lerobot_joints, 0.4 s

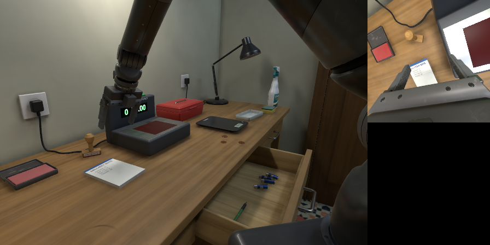R joints -56 37 -25 96 37 36 152, 570 430 273, 20 28 -94, 62 -78 -11, 100. Camera -142 342 480, 94 -18 -29, -18 -98 0
{"j1.pos": -55.6, "j2.pos": 36.7, "j3.pos": -24.9, "j4.pos": 95.8, "j5.pos": 37.1, "j6.pos": 35.7, "j7.pos": 152.3, "grip.pos": 91}

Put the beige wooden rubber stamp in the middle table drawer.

{"j1.pos": -61.2, "j2.pos": 44.8, "j3.pos": -28.6, "j4.pos": 81.2, "j5.pos": 31.4, "j6.pos": 40.8, "j7.pos": 159.4, "grip.pos": 91}
